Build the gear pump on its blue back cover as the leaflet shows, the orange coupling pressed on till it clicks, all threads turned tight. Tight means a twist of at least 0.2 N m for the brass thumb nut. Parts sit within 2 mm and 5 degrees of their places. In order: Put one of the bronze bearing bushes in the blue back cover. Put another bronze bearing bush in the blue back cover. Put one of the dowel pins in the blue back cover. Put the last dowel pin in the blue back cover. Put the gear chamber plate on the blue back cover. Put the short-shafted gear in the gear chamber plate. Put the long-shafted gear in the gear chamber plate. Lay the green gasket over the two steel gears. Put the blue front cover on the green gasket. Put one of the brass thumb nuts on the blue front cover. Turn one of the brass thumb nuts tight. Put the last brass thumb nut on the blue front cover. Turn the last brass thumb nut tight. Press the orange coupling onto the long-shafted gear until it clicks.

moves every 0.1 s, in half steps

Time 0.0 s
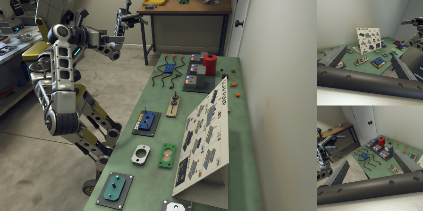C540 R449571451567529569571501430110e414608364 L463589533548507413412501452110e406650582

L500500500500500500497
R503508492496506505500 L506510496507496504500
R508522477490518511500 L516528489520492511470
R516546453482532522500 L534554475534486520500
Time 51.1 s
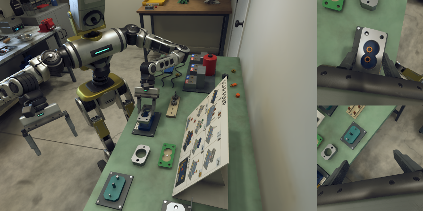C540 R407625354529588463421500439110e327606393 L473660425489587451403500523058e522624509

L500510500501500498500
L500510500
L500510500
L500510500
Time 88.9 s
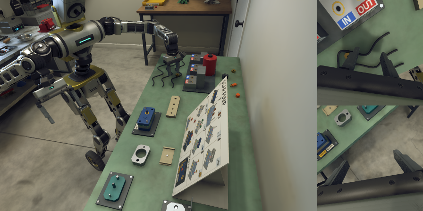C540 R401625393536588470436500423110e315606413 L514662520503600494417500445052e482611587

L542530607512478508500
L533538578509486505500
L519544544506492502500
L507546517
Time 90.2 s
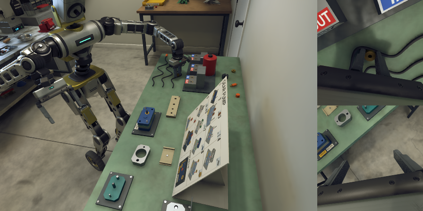C540 R401625393536588470436500423110e315606413 L519676535500600500422500437025e479614594

hold
L500496500
L499478497
L492458491500500500490
L472450470
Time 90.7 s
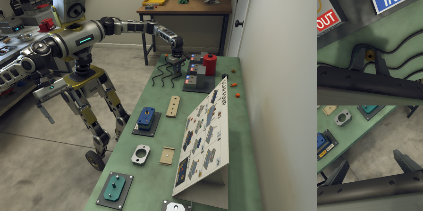C540 R401625393536588470436500423110e315606413 L518670533500600500422500437025e480613594

L449452445
L430458424
L421462415
L416466411
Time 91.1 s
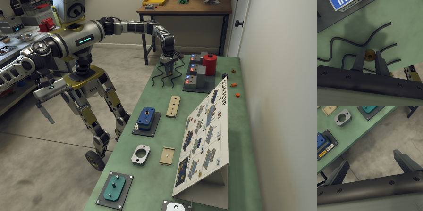C540 R401625393536588470436500423110e315606413 L503661517500600500422500437025e482612587

L416470409499498502500e513498430
L416474409e511494423
L416474409
L416474409
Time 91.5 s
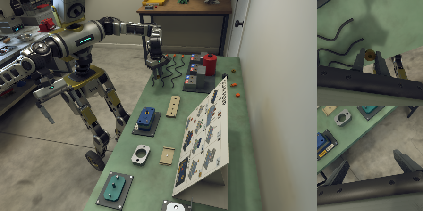C540 R401626393536588470436500423110e315606413 L485656498500600500423500437025e484611571

L416476409
L416476409
L416476411e483472399
L417476413500498500500e477466404
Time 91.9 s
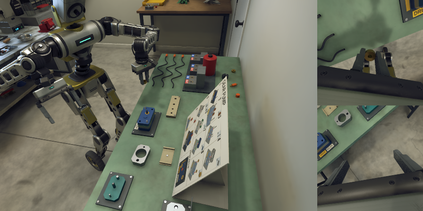C540 R401625393536588470436500423110e315606413 L470651481500600500423500437025e482609551

L424478418
L440484434
L458488454
L478492478
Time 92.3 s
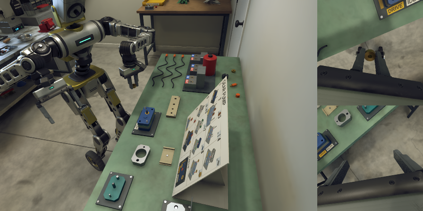C540 R401625392536588470436500423110e315606413 L456647466500600501423500436025e476605535

hold
L501500498
hold
hold
B501500499
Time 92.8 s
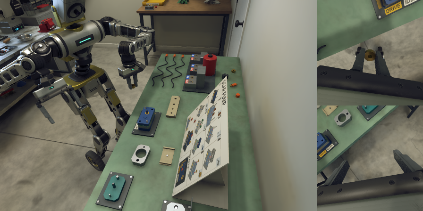C540 R401625392536588470436500423110e315606413 L456647466500600500423500436025e475605534

B508500495
B521500488
B535499479
B547499472
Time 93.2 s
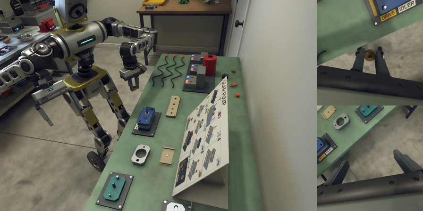C540 R402625387535588469433500426110e317606410 L459647458500600500421500438025e481605526

R499502497 B556498466
B561498463
B562498462
B559498464
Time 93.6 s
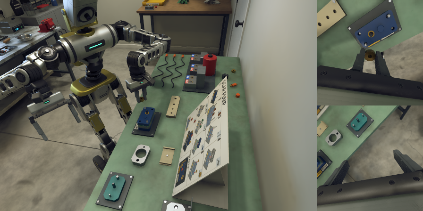C540 R405625370532588466427500432110e323605400 L469647436500600500416500446025e499605498

B552498468
B541499475
B528500482
R501498503 B513500491
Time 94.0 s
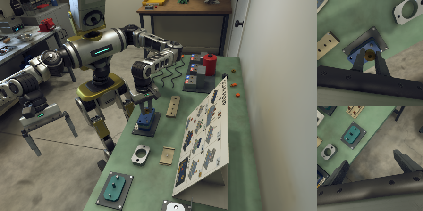C540 R407626353529588463421500439110e327606392 L477647413500600501411500454025e510605476

hold
hold
hold
hold
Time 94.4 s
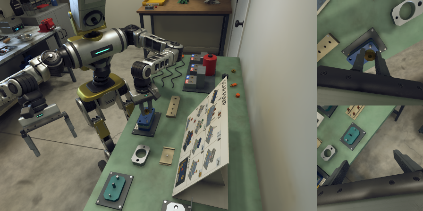C540 R407625353529588463421500439110e328606392 L476647413500600500411500454025e511605475

hold
hold
L497516503
L494532504
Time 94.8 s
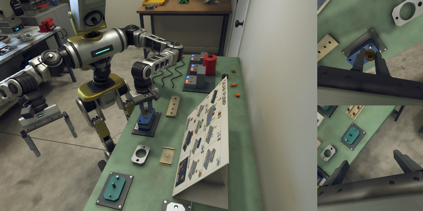C540 R407625353529588463421500439110e328606392 L477647413500600500411500454025e511605475

L494536504
L497530503
L499520502
hold
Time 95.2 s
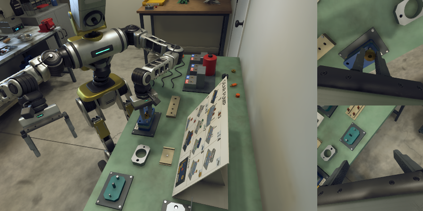C540 R407626353529588463421500439110e328606392 L476654414500600500411500454025e511609476

hold
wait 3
L497500501
hold
hold
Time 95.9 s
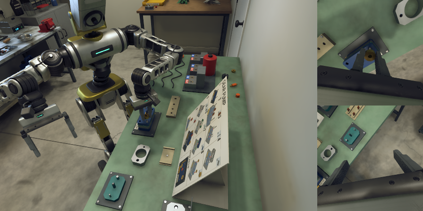C540 R407626353529588463421500439110e328606392 L475655414500600500411500454025e511609476

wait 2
L501504498
L501508498
L500510500
L500510500
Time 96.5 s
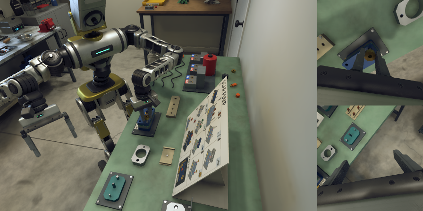C540 R407626353529588463421500439110e328606392 L475656413500600500411500454025e511610476

L500510500
L502510501
L500510500
L500510500
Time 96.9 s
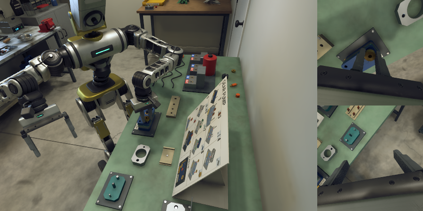C540 R407626353529588463421500439110e328606392 L476658414500600500411500454025e511611476

L500510500
L500508500
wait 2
L500502500500500500510
L500502500500500500507
hold
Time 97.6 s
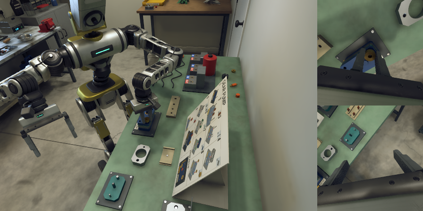C540 R407625353529588463421500439110e328606392 L475660414500600500411500454025e511611476

hold
hold
hold
hold
L499498502
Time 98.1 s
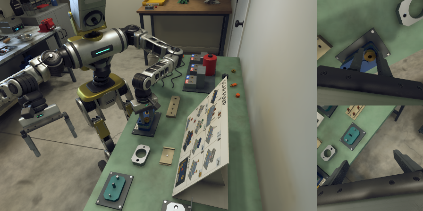C540 R407626353529588463421500439110e328606392 L475660414500600500411500454032e511611476

hold
hold
hold
L499500502500460500500
L499500502500420500500
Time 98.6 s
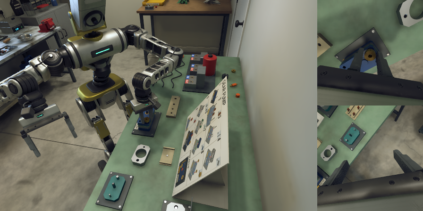C540 R407626353529588463421500439110e328606392 L475660414500600500416500445032e511612476

L500500500500402500500
L501500498500400500500
L500500500501400498500
L500500500501400498500
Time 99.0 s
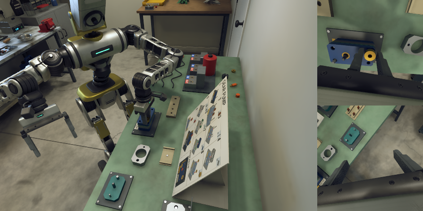C540 R407626353529588463421500439110e328606392 L475660414500600500473500404032e510613476

L500500500500402500500
L500500500500402500500
L500500500500400500500
L500500500500406500500
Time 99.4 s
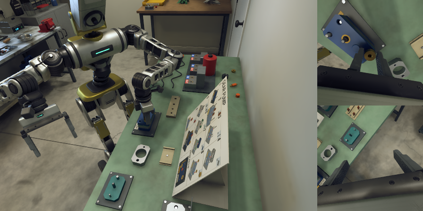C540 R407626353529588463421500439110e328606392 L475660414500600500544500410032e510616476

L500500500500440500500
hold
hold
L500500500500500500488
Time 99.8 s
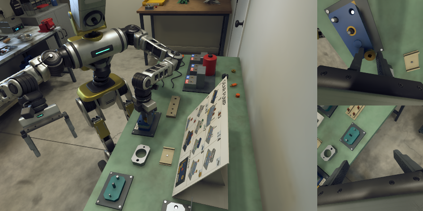C540 R407626353529588463421500439110e328606392 L475660414500600500566500425032e509617476

hold
hold
hold
L500500500500508500492
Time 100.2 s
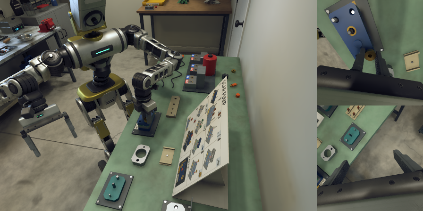C540 R407625353529588463421500439110e328606392 L475660414500600500566500425025e509617476

L500500500500546500500
L500500500500588500500
L500500500500608500500
L500500500500612500500
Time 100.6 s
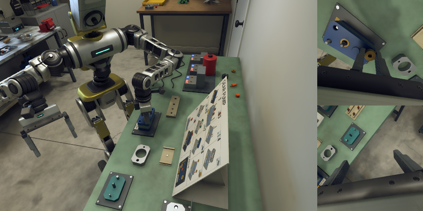C540 R407626353529588463421500439110e328606392 L475660414500600500510500400025e510615476

L500500500500612500500
L500500500500612500500
L500500500500612500500
L500500500500612500500
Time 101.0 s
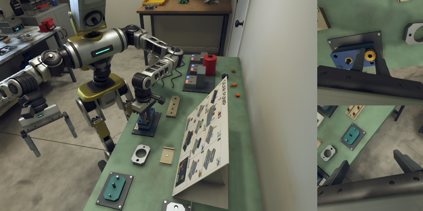C540 R407626353529588463421500439110e328606392 L475660414500600500434500425025e511612476

L500500500500614500500
L500500500500614500500
L502500501500612500500
L502500501500612500500
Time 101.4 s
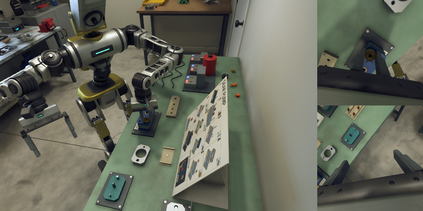C540 R407626353529588463421500439110e328606392 L475660414500600500401500487025e511610476

L502500501500612500500
L502500501500612500500
L502500501500612500500
L502500501500612500500
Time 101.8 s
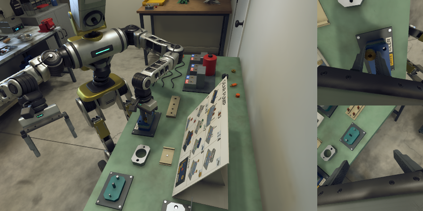C540 R407626353529588463421500439110e328606392 L475660414500600500430500571025e511608476

L502500501500612500500
L502500501500614500500
L502500501500614500500
L502500501500612500500
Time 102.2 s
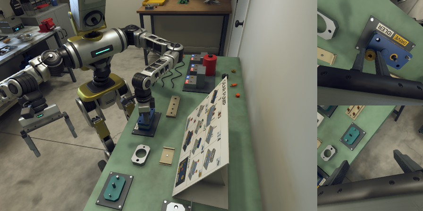C540 R407626353529588463421500439110e328606392 L475660414500600500505500600025e512607476

L502500501500612500500
L502500501500612500500
L502500501500612500500
L503500499500612500500
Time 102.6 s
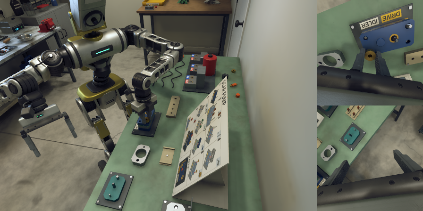C540 R407626353529588463421500439110e328606392 L475660414500600500569500573025e512605476

L503500499500612500500
L503500499500612500500
L503500499500614500500
L503500499500606500500
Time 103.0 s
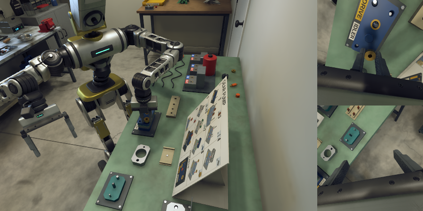C540 R407625353529588463421500439110e328606392 L475660414500600500599500489025e512604476

L501500498500566500500
L501500498500526500500
hold
hold
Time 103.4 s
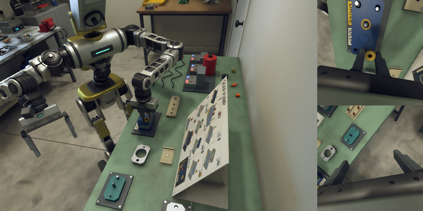C540 R407625353529588463421500439110e328606392 L475660414500600500595500469025e512604476

L500500500500498500510
L500500500500498500507
hold
L500500500
